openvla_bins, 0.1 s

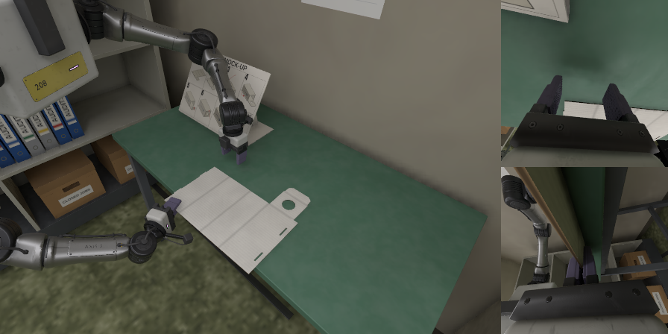R -243 116 916, 35 -63 70, 0 74 67, 3. L -61 -45 1040, -1 75 67, 72 47 -51, 68. Base. Camera 704, 1 -74 -67

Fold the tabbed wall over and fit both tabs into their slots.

122 124 132 128 128 128 0 128 128 129 128 128 128 184 128 128 128
